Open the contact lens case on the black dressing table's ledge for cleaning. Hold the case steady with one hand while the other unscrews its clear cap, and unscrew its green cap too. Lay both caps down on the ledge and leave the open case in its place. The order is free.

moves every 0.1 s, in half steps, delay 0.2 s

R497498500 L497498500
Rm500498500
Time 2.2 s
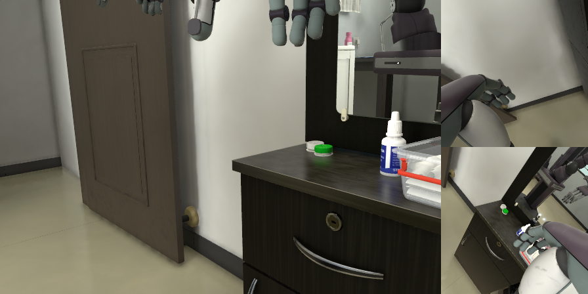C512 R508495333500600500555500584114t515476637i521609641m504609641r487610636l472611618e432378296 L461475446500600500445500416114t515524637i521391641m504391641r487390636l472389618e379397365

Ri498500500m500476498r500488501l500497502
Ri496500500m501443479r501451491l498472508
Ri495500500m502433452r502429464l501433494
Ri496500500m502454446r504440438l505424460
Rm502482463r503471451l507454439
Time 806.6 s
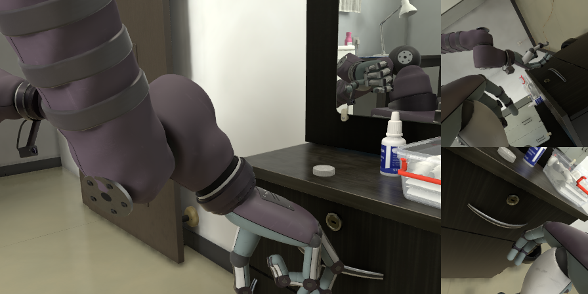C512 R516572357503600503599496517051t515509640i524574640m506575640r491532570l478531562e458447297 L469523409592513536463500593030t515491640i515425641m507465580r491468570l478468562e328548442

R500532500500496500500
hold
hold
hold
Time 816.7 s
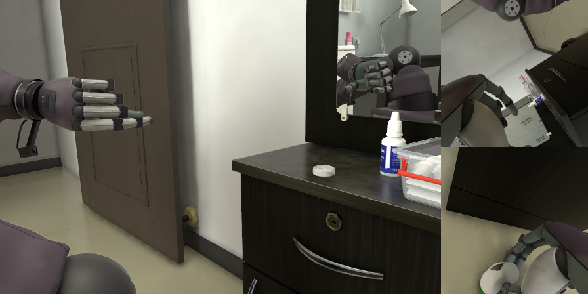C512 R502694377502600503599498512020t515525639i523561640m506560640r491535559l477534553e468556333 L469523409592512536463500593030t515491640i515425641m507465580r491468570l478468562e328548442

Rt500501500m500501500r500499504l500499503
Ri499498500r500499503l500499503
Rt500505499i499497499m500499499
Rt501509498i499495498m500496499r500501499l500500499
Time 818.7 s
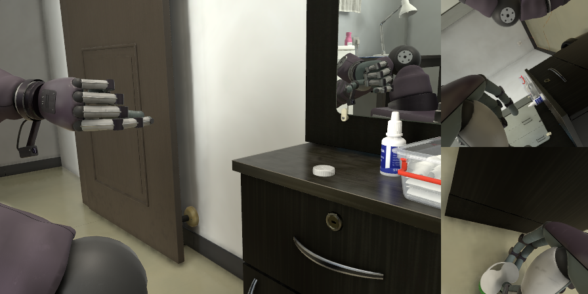C512 R502689377502600503599498512020t515526639i524560641m506560640r491535560l477535554e471551333 L469523409592512536463500593030t515491640i515425641m507465580r491468570l478468562e328548442

hold
Lt500501500i500498500m500500501
Lt500508501i501490501m499498514
Lt500520501i504478501m498484538
Lt500528499i507471500m498452555
Lt500525496i507476498m500437545
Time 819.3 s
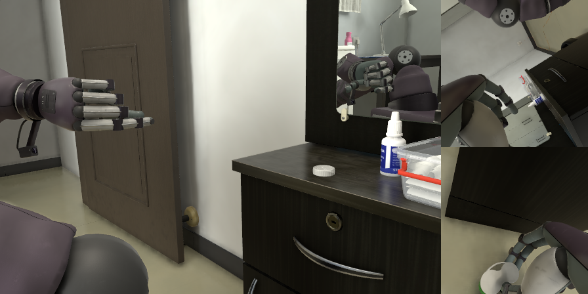C512 R502689377502600503599498512020t515526639i524560641m506560640r491535560l477535554e471550333 L469523409592512536463500593045t515500641i516415642m506463597r491468570l478468562e328548442

Li505487498m501448520
Lm502467503
hold
hold
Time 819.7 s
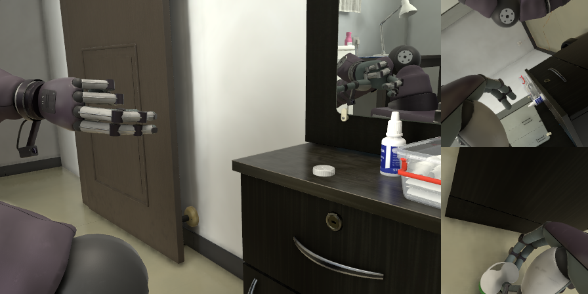C512 R502689377502600503599498512020t515526639i524560641m506560640r491535560l477535554e471550333 L469523409592512536463500593114t515524637i524391640m506398640r491468570l478468562e328548442

hold
hold
R497472497500504500500 L478486507t500489502i500508500m500508500
R494444495500506500500e529458477 L457474515t500481502i500513500m500513500
R490406493501510499500e542426471 L428458526t500483502i500513500m500513500
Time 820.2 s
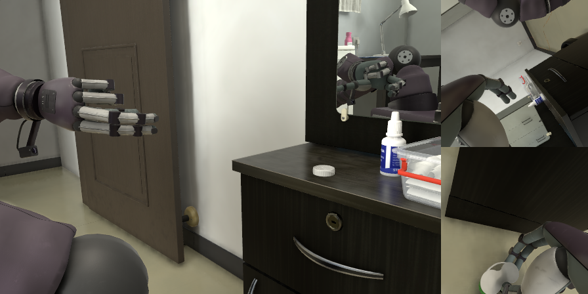C512 R502689377502600503599498512020t515526639i524560641m506560640r491535560l477535554e471550333 L469523409592512536463500593114t515524637i524391640m507391640r491468570l478468562e328548442

R485384492500512500500 L411448533t500488500i500513500m500513500
R483368492500514500500 L401442535t500492500i500513500m500512500
R483362492500514500500t501506499i499495498m500498499 L403442536497502500500t500489500i500513500m500512500
R483362490500516500500r500500499l500500499 L425456526487508499500t500488500i500512500m500512500
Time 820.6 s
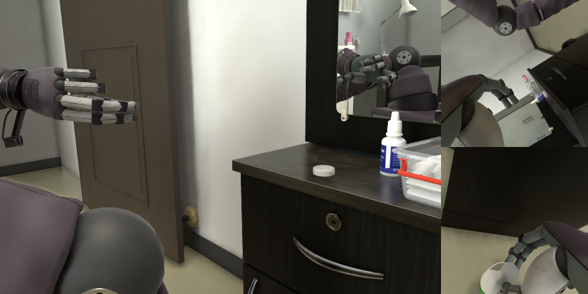C512 R501675376502600503600497506020t515526639i524560641m506560640r491535560l477535554e478536329 L458516414592512536463500593081t515504639i524409640m507408640r491468570l478468562e315541446

R481360491500516500500 L448468518474512498500t500490500i500512500m500512500
R480362492499514501500t501508498i499495498r500501498l500501498 L471480509464518497500t500492500i500511500m500512500
R477364495499512501500m500498499 L479484508460520496500i500505500m500505500
R476372500499510501500t501509498i499494498m500497499 L483486506462518495500t500497500i500503500m500504500
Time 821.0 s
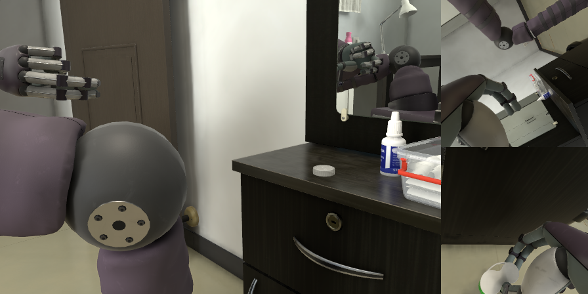C512 R498653375503600503600497497020t515525639i524560640m506559640r491535559l477535554e483517325 L446510417594515531467508594052t515491639i524425640m507423640r491468570l478468562e302531448

R472380504500508500500e496394499 L486488509464516495500t500503500i500502500r500500499
R471384509500506500500 L486488506464516495500t500502500i500501500r500499500e465322500
R469378507500506500500 L485488511463516496500t500499500r500499500e481314491
R468372509500508500500 L482488508460518496500t500496500i500502500m500502500r500500499e494362486
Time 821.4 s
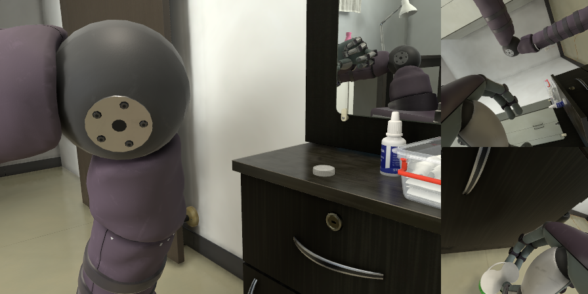C512 R494632375503600503600498492019t515526639i524560640m507559640r491536558l477536552e483499324 L444508418597517518478528593044t515489639i524430640m507429640r491468570l478468562e294510450

R465368509500508500500 L482486505460520496500t500497500i500500501m500500501r500501500e502410489
R465368509499508501500 L480488507459520495500t500495500i499503500m500503500r500500499
R465370512499508507500 L482488505460522493500t500501500i500499500m500499500r500500501
R467376516502508515500 L482488505460522493500t500501500
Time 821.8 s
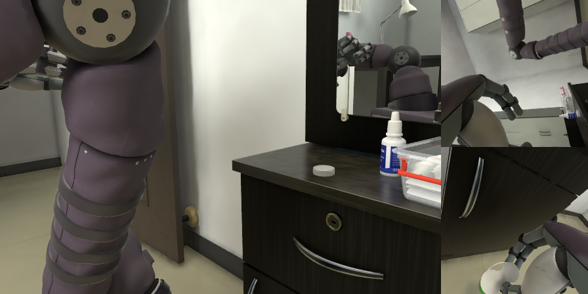C512 R490615376503600503599497488019t515526639i524560640m507559640r491536558l477536552e480486324 L442507419598518507486546588041t515486640i524431641m507430640r491468569l478468562e293494448

R468386520506508529500 L482488505460522493500
R471396523509508538500 L483490506459520495500
R473400527511508545500t501507499m500498499 L485490505459520495500
R473402530511508548500 L485492505460520496500
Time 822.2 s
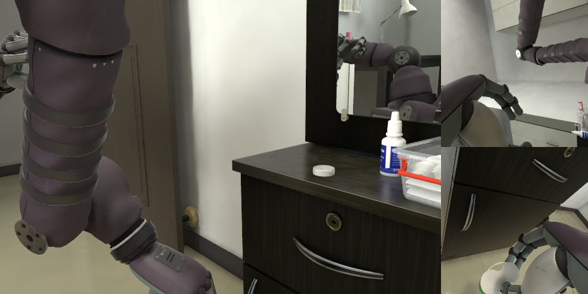C512 R483593379493600505598507483019t515526639i524560640m507559640r491536558l477536552e470463319 L439504419598514489499567574042t515486640i524430641m507429640r491468570l478468562e295492448

R472402531512508549500 L485490505460520496500
R472402531514510547500 L486492506462520495500
R472402531514510547500 L487490505462518495500
R470402530514510547500 L487492505466516496500
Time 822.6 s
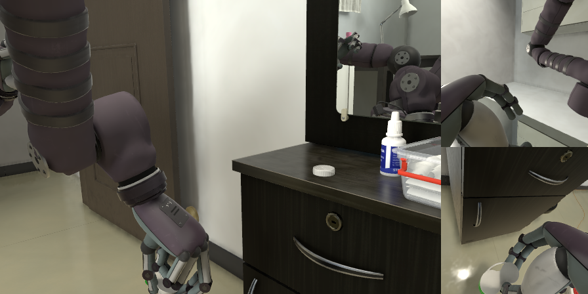C512 R478579383472595510593530480019t515525640i524560640m507559640r491536558l477536552e463452315 L437503419597509477506580559042t515486639i524430641m507429640r491468570l478468562e296495449

R470404530512508549500 L489494503471514496500
R469406528512508549500t501507499i499495499m500499500 L492496503480510498500
R467406530512508549500t501506499
R466406529512508549500
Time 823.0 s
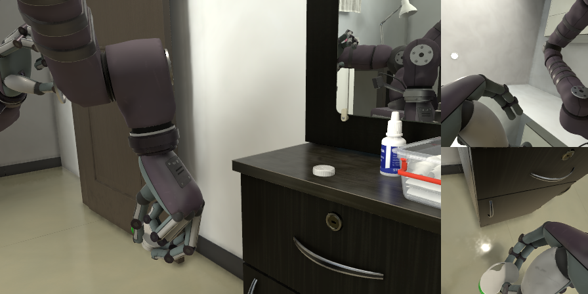C512 R472561389447582520579557478019t515525640i524560640m507559640r491536558l477536552e456444310 L434501420594500466514591540042t515486639i524430641m507429640r491468570l478468562e298501450

R466406529511508550500t501505499i499496499r500499501l500499501
R467406527511508550500t501504499i499497499m500499500r500499502l500499502e516516482
R467408527511508550500t500503499m499500500r500498503l500499503e520520483
R467408527512508549500t500502499i499498499r500499504l500499503e521522486
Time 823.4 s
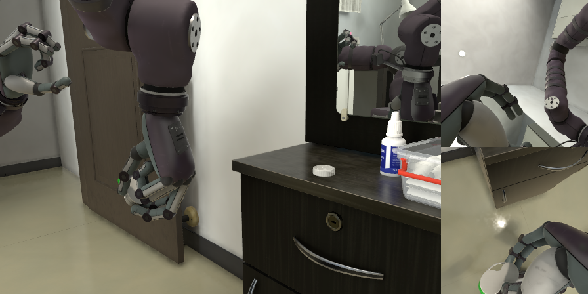C512 R466545394429564528561577480020t515525640i524560641m507560640r491536559l477535553e456444307 L434501420594499465515592536042t515486639i524430641m507429640r491468570l478468562e298502450

R467410527512508549500r500499504l500499503e521522489
R467410527512508549500t501506499i500496499m501499500e521522492
R466410529512508549500t501509498i500495498m501497499r500500499l500500499e522522493
R467412527511508548500i499494498r500501497l500501497e520522493
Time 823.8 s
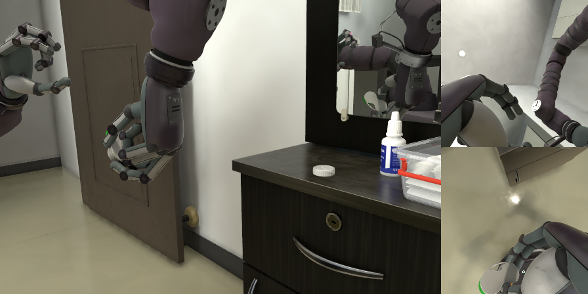C512 R461532399417544535541590482021t515525639i523561641m506560640r491534563l477534556e458446305 L434501420594499465515592536042t515486639i524430641m507429640r491468570l478468562e298502450

R466416526512508546500e520522493 L499498499
R471424523511508542500r500501497l500501497
R474436520509506535500r500501497l500501498
R482454514507504525500
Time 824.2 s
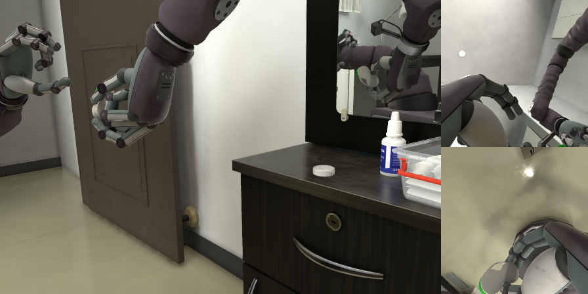C512 R454515404411516542512598488019t515526639i524560640m507559640r491535561l477535554e461450304 L434501420594499465515592536042t515486639i524430641m507429640r491468570l478468562e298502450

R488472508
hold
hold
hold
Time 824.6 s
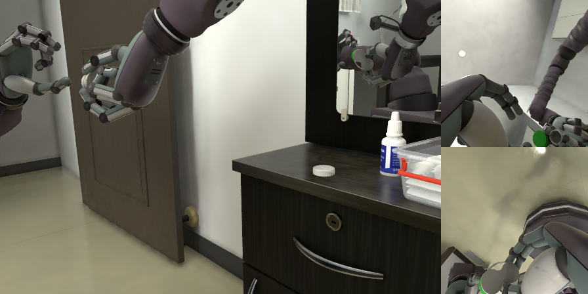C512 R451507407410503544498600491019t515526639i523560640m507559640r491536558l477535552e462451303 L434501420594499465515592536042t515486639i524430641m507429640r491468570l478468562e298502450

hold
hold
hold
R499500499
R497500497
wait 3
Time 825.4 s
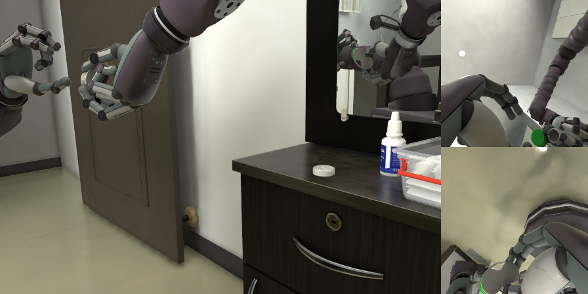C512 R451507407410502544498600491019t515526639i523560640m507559640r491536558l477535552e462451303 L434501420594499465515592536042t515486639i524430641m507429640r491468570l478468562e298502450

L521498489t500499500e517516505
L542498481t500495499i500503499m500502499r500500499e536522508
L560498473t500499500i500501500m499500500r500500499e560524508
L562500473t500494499i499503499m500503499l500500499
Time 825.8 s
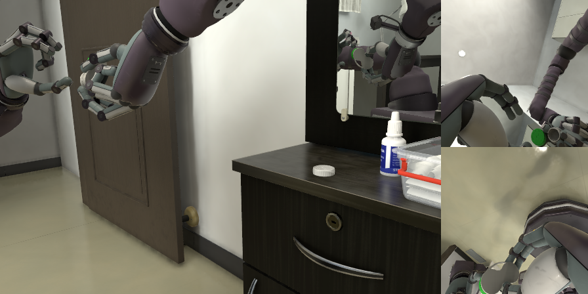C512 R451507406410502544498600491019t515526639i523560640m507559640r491536558l477535552e462451303 L436501419594499465515592536041t515486639i524430641m507429640r491468570l478468562e299502450

L550498478t500501501i500499501m500499501r500500501l500500501
L535496483t500495500i500502500m500502500r500500499l500500499
L526498489t500503501i500499501m500500501r500500501l500500501
L522498490t500502500m500501500
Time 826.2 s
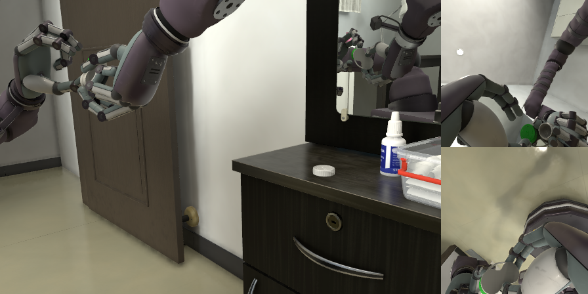C512 R451507406410502544498600491019t515526639i523560640m507559640r491536558l477535552e462451303 L445501415593499464515592536036t515483639i523432640m506431640r491468570l478468562e308505452

L521498492i500499500r500500501
L515498492
L510498495
hold
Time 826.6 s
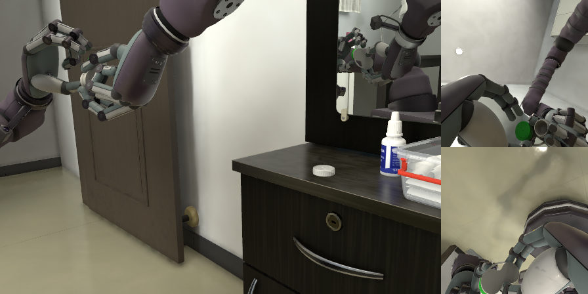C512 R451507406410502544498600491019t515526639i523560640m507559640r491536558l477535552e462451303 L449501414593499465515592536038t515484640i523432641m506431640r491468570l478468563e312506452

hold
hold
L499500499t500495500i500505500m500505500
hold
Lt500495500i500505500m500505500
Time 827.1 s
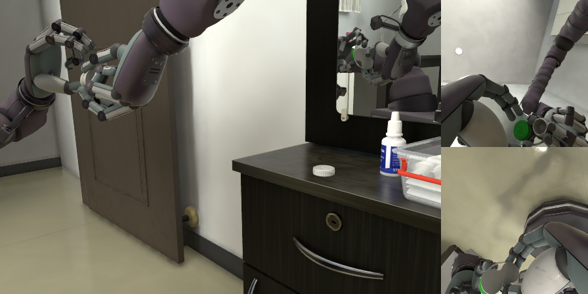C512 R451507406410502544498600491019t515526639i523560640m507559640r491536558l477535552e462451303 L450501413594499465515592536036t515484640i524432641m506432640r491468570l478468563e313506452

L499500499t500496500i500505500m500505500
Lt500496500i500504500
Rt500505500i500495499 Lt501500500i500501500m500500499
Lt501495499i500501499m500501499r500500499l500500499
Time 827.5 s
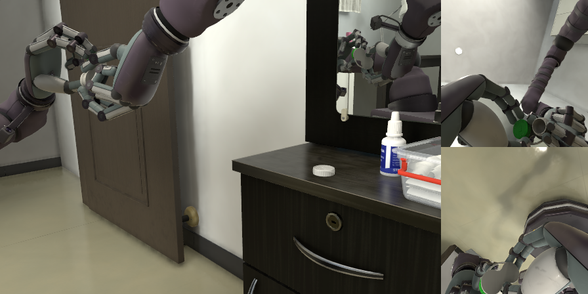C512 R451507406410502544498600491019t515526639i523560640m507559640r491536558l477535552e462451303 L450501413594499465515592536026t515479640i524438641m506438641r491468570l478468563e313506452

Rt500505499r500500501 Lt501490498i499504498m500504498r500500496l500500497
Rt501505499i499496499m500499499l500499501 Lt501488497i499505498m500506498
Rt501504499i499497499r500499502l500499502 Li499505498r500500496l500500497
Rr500499503l500499503 Lt500488497i499507498m500507498r500499496l500499497
